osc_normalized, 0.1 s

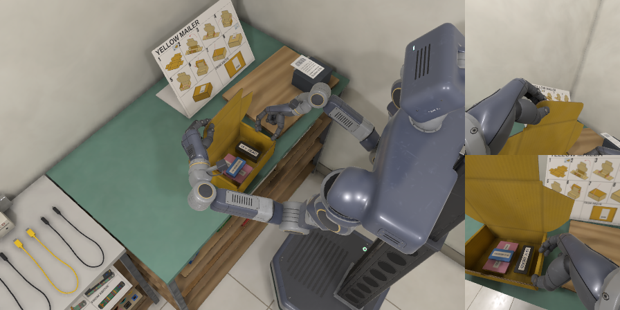R 450 -70 872, 0 58 -81, 99 -10 -7, 50, tips 15 14 124, 24 79 125, 7 79 125, -10 40 66, -22 39 59. L 540 130 1062, 19 -93 -32, -86 1 -52, 0, tips 18 -42 124, 22 -55 126, 5 -50 124, -10 -43 55, -22 -42 51. Base. Camera 58 666 2039, 31 -43 -85, -81 -59 0

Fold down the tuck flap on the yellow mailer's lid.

[0.000, 0.000, 0.000, 0.000, 0.000, 0.000, 0.04, 0.000, 0.000, 0.000, 0.000, 0.000, 0.000, 0.000, 0.000, 0.000, 0.000, 0.000, 0.000, 0.000, 0.000, 0.000, -0.024, -0.002, -0.002, 0.003, -0.139, 0.001, 1.00, 0.002, -0.001, 0.006, 0.000, 0.000, 0.000, 0.000, 0.000, 0.000, 0.000, 0.000, 0.000, 0.000, 0.000, 0.000, 0.000, 0.000, 0.000]
